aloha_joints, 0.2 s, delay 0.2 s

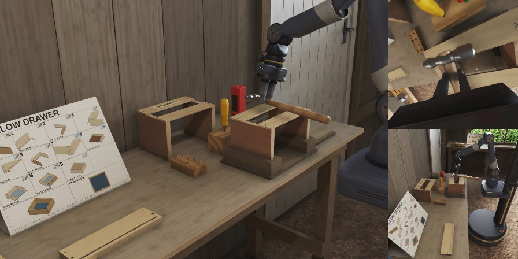R joints -1 25 92 19 62 -2, 484 74 220, 5 29 -96, -10 -95 -30, 24. Torso joints 513. Base. Camera -401 1343 714, 65 -67 -36, -73 -68 -3
[-0.019, 0.435, 1.598, 0.338, 1.079, -0.034, 0.22, 0.513, 0.000, 0.000, 0.000]

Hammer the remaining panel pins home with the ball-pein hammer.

[0.065, 0.382, 1.736, 0.688, 1.045, -0.237, 0.00, 0.513, 0.000, 0.000, 0.000]
